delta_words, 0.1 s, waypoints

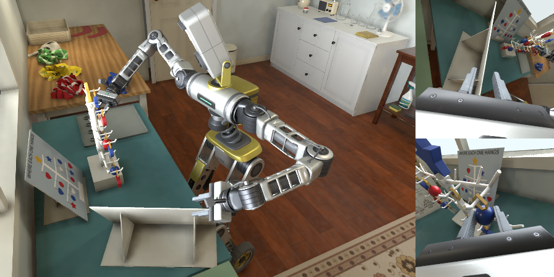R -515 777 1285, -37 42 -83, -91 0 41, 40. L -17 727 658, -71 61 36, 0 -51 86, 36. Base. Camera 1026, 1 58 82, 100 -2 0

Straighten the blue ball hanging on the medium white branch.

R down 2 tipaway 0 close 2 L right 0 B500500500
